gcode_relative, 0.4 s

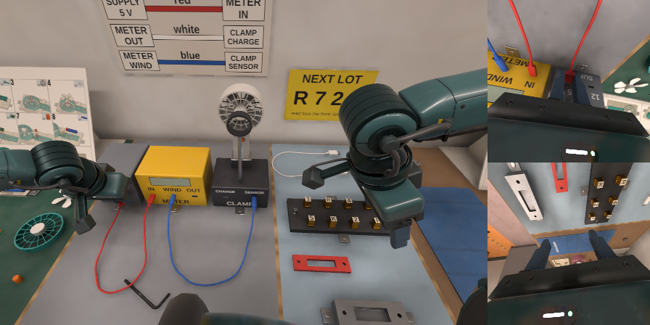R 283 -289 170, -5 -42 -91, 99 -12 0, 73. L 528 191 51, 40 -10 -91, 25 97 0, 16. Base. Camera 109 -17 496, 73 -16 -67, -21 -98 0

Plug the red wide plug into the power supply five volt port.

T2 G91 G1 X5.4 Y-1.0 Z0.2 A0.0 B0.0 C0.0 S0.2
